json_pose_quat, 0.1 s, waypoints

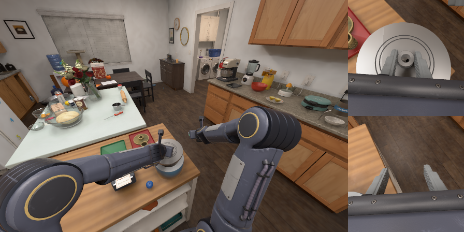R 507 -458 188, 70 -31 -64, -41 -91 0, 66. L 489 -240 186, 53 -53 -67, -71 -71 0, 31. Base. Camera 50 -45 729, 73 -40 -56, -49 -87 0
{"right": {"position": [0.507, -0.458, 0.188], "rotation": [0.088, 0.886, -0.189, 0.414], "gripper": 0.066}, "left": {"position": [0.489, -0.240, 0.186], "rotation": [0.155, 0.843, -0.349, 0.378], "gripper": 0.031}, "base": [0.000, 0.000, 0.000]}

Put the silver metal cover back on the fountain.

{"right": {"position": [0.508, -0.457, 0.189]}, "left": {"position": [0.489, -0.249, 0.179], "rotation": [0.162, 0.838, -0.358, 0.379], "gripper": 0.000}, "base": [0.000, 0.001, 0.000]}
